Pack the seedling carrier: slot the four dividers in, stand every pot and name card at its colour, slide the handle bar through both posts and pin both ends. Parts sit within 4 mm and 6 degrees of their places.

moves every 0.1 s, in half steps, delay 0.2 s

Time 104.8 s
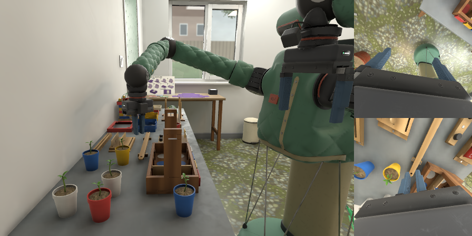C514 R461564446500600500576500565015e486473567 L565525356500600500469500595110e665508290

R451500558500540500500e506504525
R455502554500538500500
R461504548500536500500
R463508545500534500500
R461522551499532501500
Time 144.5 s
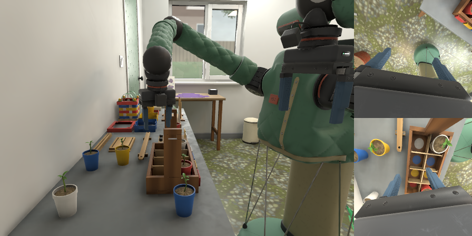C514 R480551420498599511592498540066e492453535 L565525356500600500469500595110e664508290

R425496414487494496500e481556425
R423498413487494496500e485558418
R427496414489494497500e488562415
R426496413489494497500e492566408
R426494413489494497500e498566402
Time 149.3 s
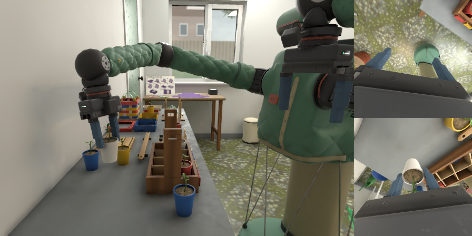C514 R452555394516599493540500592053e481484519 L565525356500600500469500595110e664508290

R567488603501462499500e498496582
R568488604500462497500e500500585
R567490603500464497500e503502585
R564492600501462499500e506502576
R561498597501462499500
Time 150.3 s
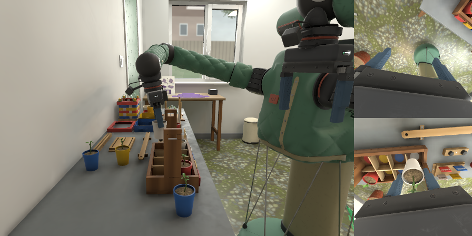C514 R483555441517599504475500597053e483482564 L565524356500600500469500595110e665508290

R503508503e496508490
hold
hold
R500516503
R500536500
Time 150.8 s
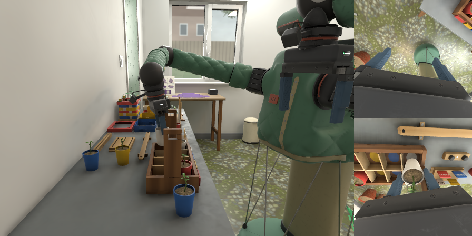C514 R485562443516599506469500595053e482485565 L565525356500600500469500595110e665508290

R500548500
R500546500
R501536504e493520487
R501522504
R501508501
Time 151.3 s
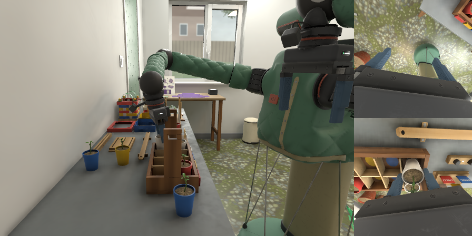C514 R485571443516598506469500595053e481490564 L565525356500600500469500595110e665508290

R501504501500500500510
hold
hold
hold
hold
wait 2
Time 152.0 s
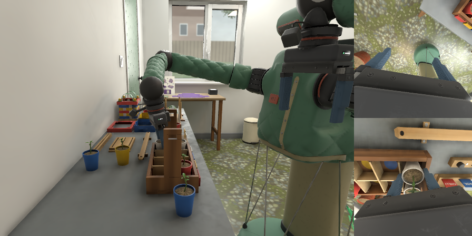C514 R485574443516598506469500595053e480491563 L565525356500600500469500595110e665508290

hold
hold
R503496503
hold
hold
hold
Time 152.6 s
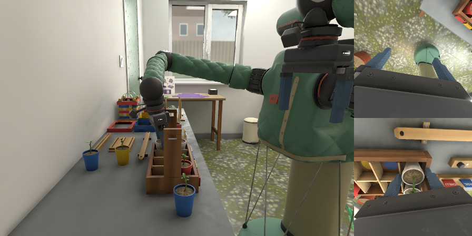C514 R485574443516598506469500595063e480491563 L565525356500600500469500595110e665508290

R500472503
R500444506
R496414513500502500500e510466510
R489402526500504500503e516458524
R475410551500504500500e519470547
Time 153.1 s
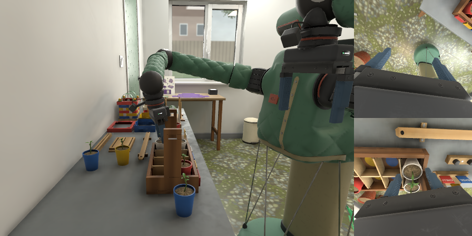C514 R484567444516598506469500595063e481489564 L565525356500600500469500595110e665508290

R462430578500504500505e522484566
R461462599500504500500e524500580
R469480610500504500500e527510589
R491492615500504500500e533514595
R511492614500504500503e539514597
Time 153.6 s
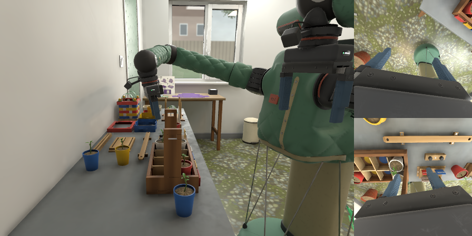C514 R477550461516599505472500596068e487481580 L565525356500600500469500595110e664508290

R529496616500506500500e546518602
R539496612e549520596
R544498611501504499500e553522594
R549500610501504499500e558526594
R550504606500504500500e563530593
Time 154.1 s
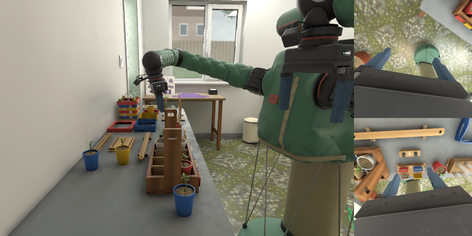C514 R480549487516599504476500597071e499485608 L565525356500600500469500595110e665508290

R551510604500504500500e567538592
R549526593501506499500e561538577
R540546579
R523550548
R509542517500502500500
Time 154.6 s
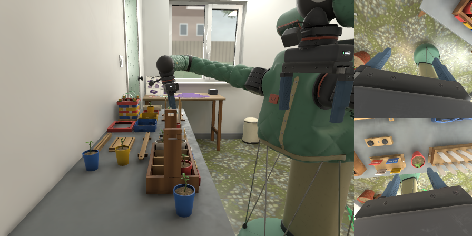C514 R493552514517599503480500598071e517493634 L565525356500600500469500595110e665508290

R501524501
R501508499
hold
hold
hold
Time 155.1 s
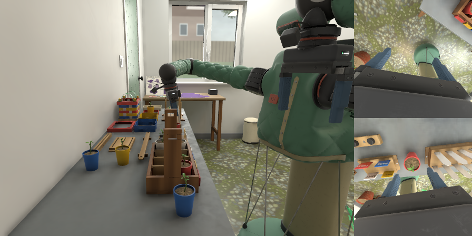C514 R495561520517598503482500598071e521499639 L565525356500600500469500595110e665508290

hold
hold
R500498500
hold
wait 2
R501522501
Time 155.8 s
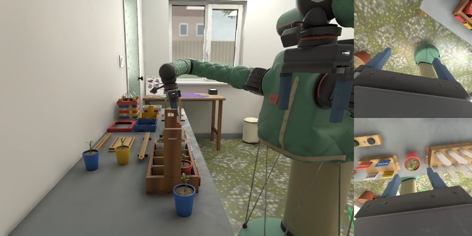C514 R495561519517598503482500598071e521499639 L565525356500600500469500595110e665508290

R504544501
R504560501e487516490
R501560501e487514490
R501550501e489512492
R501534501
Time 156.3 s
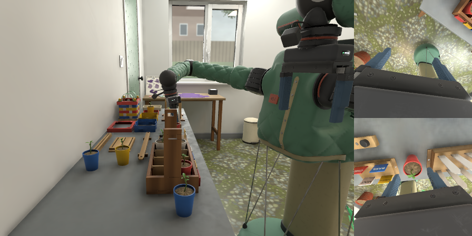C514 R495571519517598503481500598071e520501638 L565524356500600500469500595110e665508290

R501516501
hold
hold
R501496501500500500480
hold
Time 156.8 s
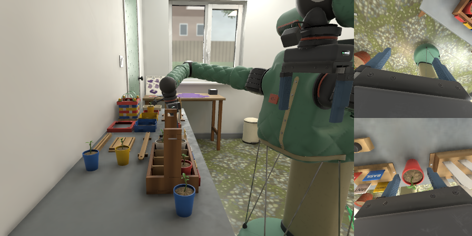C514 R495577520517598503481500598071e519503638 L565525356500600500469500595110e665508290

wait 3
R501498501500500500497
hold
R501498501500500500497
R501498501500500500497
R501494501
R501468499500504500500
R496436493500508500500
R486414475499514501500e484462476
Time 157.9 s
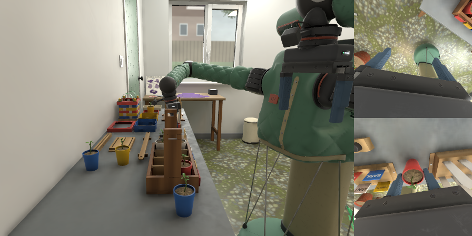C514 R495577520517598503481500598053e519503638 L565525356500600500469500595110e665508290

R473408453500518500500
R457424430500522500500
R446448415500522500500
R439468406500522500500e430464408
R440480404500520500500e432468401
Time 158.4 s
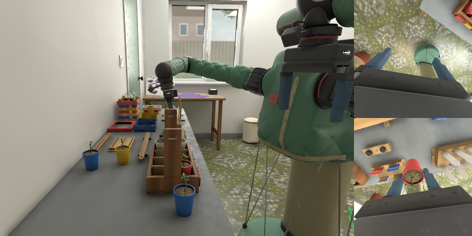C514 R490559511517598501494500600053e514495631 L565524356500600500469500595110e665508290

R440486401499518501500e434474399
R443486401499518501500e440478398
R446486398499518501500e443482396
R453488394500520500500e446484390
R464490391499520501500e451486390
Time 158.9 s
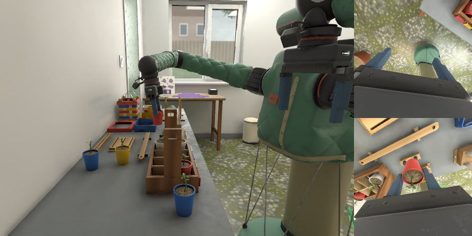C514 R474553485518598498512500599053e498486608 L565525356500600500469500595110e665508290

R475490391499520501500e458488394
R487490388499520501500e461490388
R498492388499520501500e467490391
R512492385499520501500e471490390
R522492387499520501500e477492390
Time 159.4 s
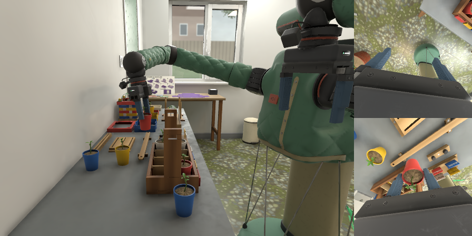C514 R465551457517598495530499596053e487481581 L565525356500600500469500595110e665508290

R533494390499520501500e482492393
R542496392500520500500e487492397
R548494395500520500500e490492397
R550496398499518501500e494494398
R552500396497518500500e498494394
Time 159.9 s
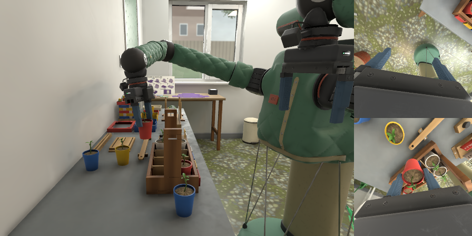C514 R472550427516598492546499589053e483477555 L565525356500600500469500595110e665508290

R550506398497520500500
R548522406500522500500
R542540418500520500500
R525546452500514500500
R510542482497508500500
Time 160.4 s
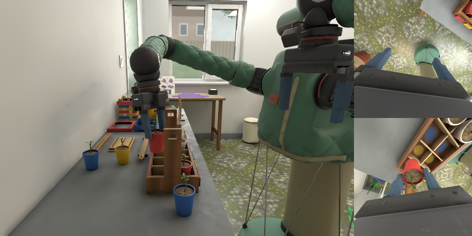C514 R484553400514598490561500579053e483475530 L565525356500600500469500595110e664508290

R501524501
hold
hold
R503496500
hold
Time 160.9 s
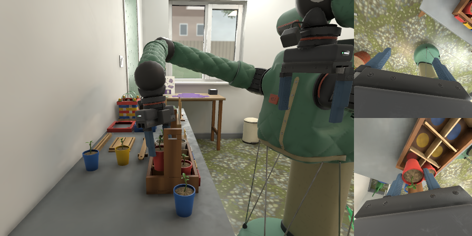C514 R487562393513598488567500575053e482479524 L565524356500600500469500595110e664508290

hold
R499516504e499512484
R500534506
R501546504
R500544503
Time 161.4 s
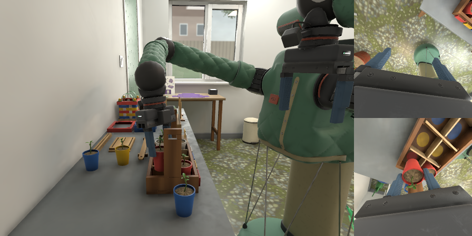C514 R487563393513598488567500575053e482479523 L565525356500600500469500595110e664508290

R500536503
R500522503
R503510503
R503504503500500500510
hold
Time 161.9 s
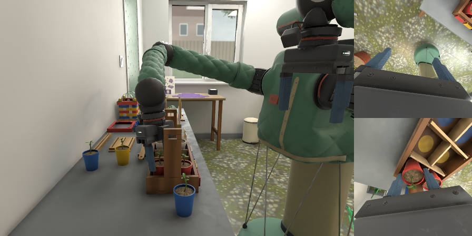C514 R487574393513598488567500575053e481484522 L565525356500600500469500595110e664508290

hold
hold
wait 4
R501496504
hold
hold
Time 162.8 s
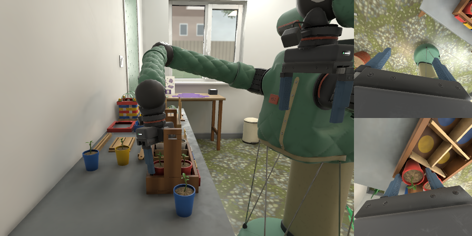C514 R487574393514598488567500575063e481484522 L565525356500600500469500595110e664508290

hold
R503472503
R499446507501500501500
R476428527501500504500e507468516
R454428550503500506505e507464532
R434438570506500506500
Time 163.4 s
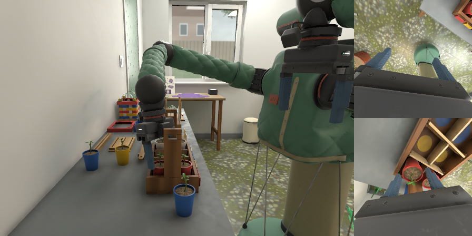C514 R487570394513598489567500575063e481482523 L565525356500600500469500595110e664508290

R425452578507500507507
R420466581507500507500
R420470581507500507500
R420478584507500507500e503494542
R420486584509500508500
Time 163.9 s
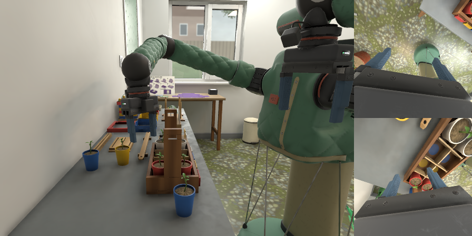C514 R470556410508599493566500575070e483474538 L565525356500600500469500595110e664508290

R423504581507500510500
R437524567506500508500
R459536544
R485536518503500503500
R499524504
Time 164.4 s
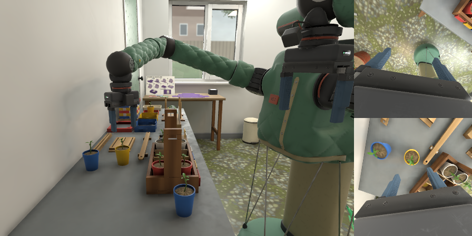C514 R451555430501600499566500575070e483474551 L565525356500600500469500595110e664508290

hold
hold
R503496503
R503500503
R501520501e494512483
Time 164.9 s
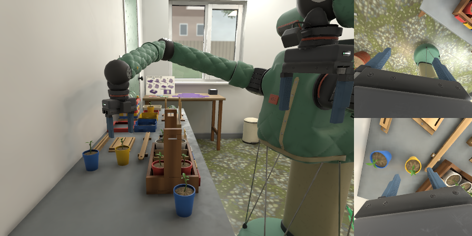C514 R448561432500600500566500575070e483476551 L565525356500600500469500595110e665508290

R500542503e490524482
R501558501e487534482
R501560501e487538482
R501550501e489536483
R501534501e491528483
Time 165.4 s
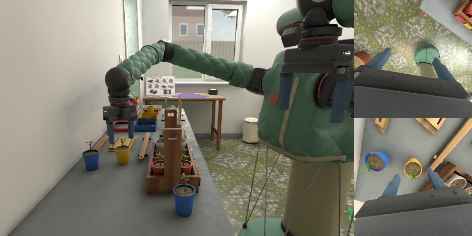C514 R448569432500600500567500575070e482479550 L565525356500600500469500595110e665508290

R503514503e494516486
hold
hold
R501498501500500500480
hold
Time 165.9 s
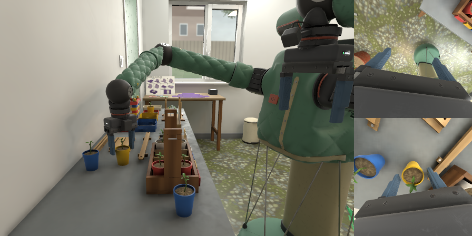C514 R448577432500600500566500575070e480483549 L565525356500600500469500595110e665508290

hold
hold
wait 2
R503470503
R508442500
R525416491
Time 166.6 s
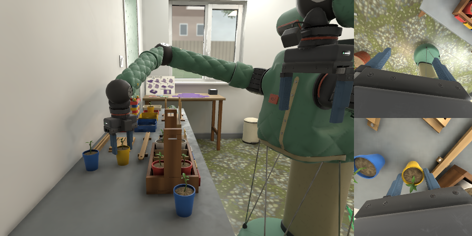C514 R448577432500600500566500575053e480483549 L565525356500600500469500595110e665508290

R547414484e511460486
R569422476e513458479
R583440470e510466473
R593460466e508474469
R596470466e507478462
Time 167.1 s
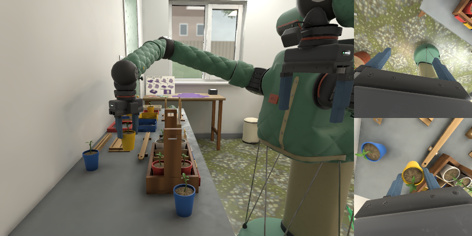C514 R457560429500600500567500575053e483473549 L565524356500600500469500595110e665508290

R600480464e507480456
R602484463e505482452
R599492466e504488450
R600498464e504490445
R592514467e503498443
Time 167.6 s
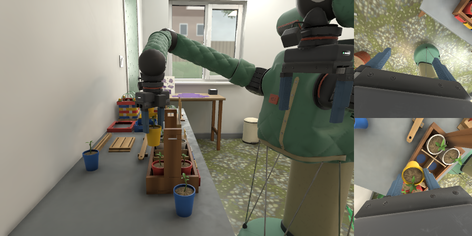C514 R481553419499600500567500575053e486465542 L565525356500600500469500595110e664508290

R580528470
R549538484
R521536496
R503522503
hold
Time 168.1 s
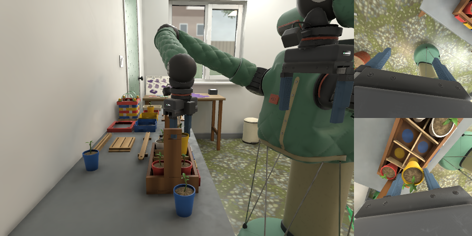C514 R502558411499600501566500575053e487463531 L565525356500600500469500595110e664508290

hold
hold
R501516501
R500536500
R501548501e490528476
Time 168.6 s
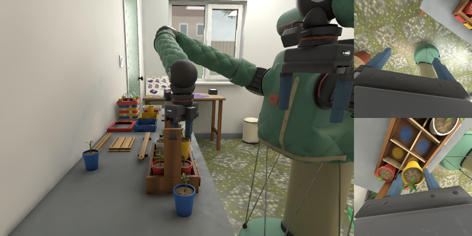C514 R503561411500600500566500575053e487465530 L565525356500600500469500595110e664508290

R501544501
R503532503
R501522504
R500510503
R501504501500500500510
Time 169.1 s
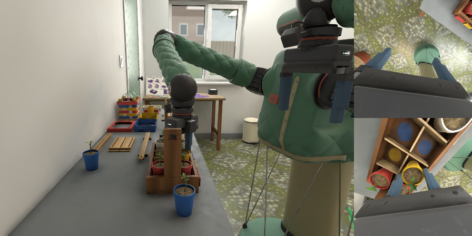C514 R503572411500600500566500575053e485470527 L565525356500600500469500595110e664508290

hold
hold
R500498503
hold
hold
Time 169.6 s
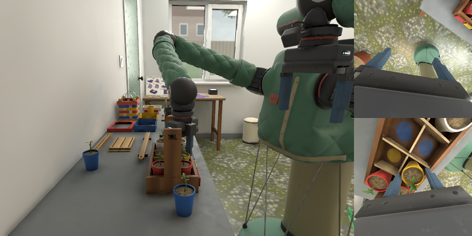C514 R503574411500600501566500575063e484471526 L565525356500600500469500595110e664508290

hold
R501472501
R500444503
R492414503e513468513
R479402507500500500503e514466517
R449414509e507480521
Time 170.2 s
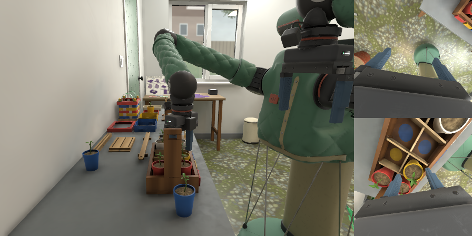C514 R502567411500600501566500575063e485469528 L565525356500600500469500595110e664508290

R419436513e497500523
R397464516e492518520
R390484518500500500503e489526511
R387494518e486532506
R387492518e487530501
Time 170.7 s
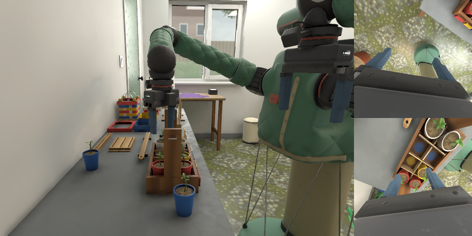C514 R484551413500600501566499575069e487464536 L565525356500600500469500595110e664508290

R390494518e487532496
R390494518e487532490
R387494518e487532485
R387496518499500501503e487534479
R388498516
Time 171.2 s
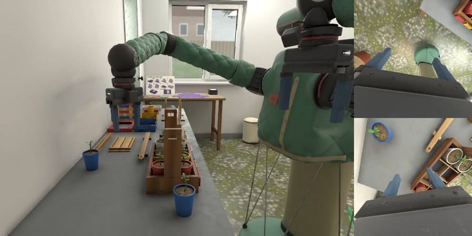C514 R454550417500600501566499575069e484470538 L565525356500600500469500595110e664508290

R393502518
R405524516
R424544512
R456552507
R483542506
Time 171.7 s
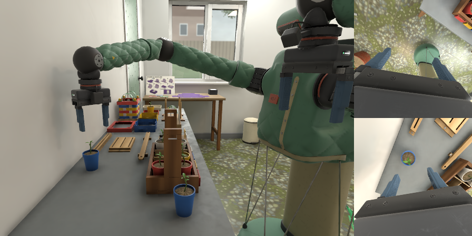C514 R427553421500600500566500575072e482478535 L565525356500600500469500595110e665508290

R500522503
hold
hold
hold
R503520503e497516480
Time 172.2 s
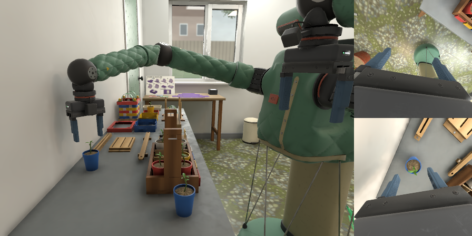C514 R423561421500600500566500575072e480484534 L565525356500600500469500595110e665508290

R503544503e494528480
R503560503e491540480
R501560501e491542480
R501550501
R501534501
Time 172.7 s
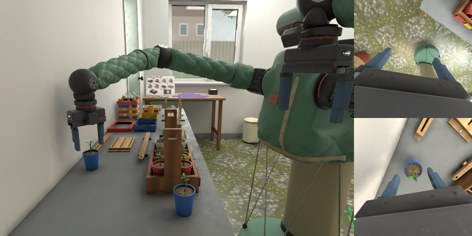C514 R423570421500600500566500575072e479487533 L565525356500600500469500595110e665508290

R503516503
hold
hold
R501496501500500500478
hold
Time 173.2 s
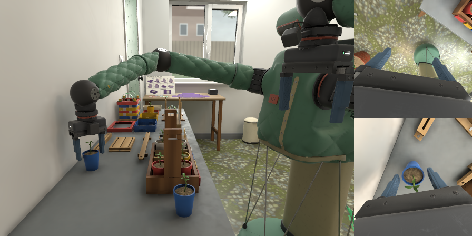C514 R423577421500600500566500575072e478491532 L565525356500600500469500595110e665508290

hold
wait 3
R501470504
R504440504
R518410504
R540408505e510458504
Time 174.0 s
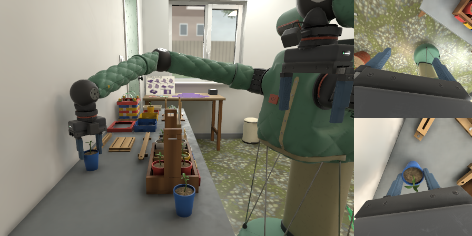C514 R423576421500600500566500575053e478490532 L565525356500600500469500595110e665508290

R564422507e511456511
R588444508e511460520
R603470509e509474523
R608480511e509476523
R608488511e507482518
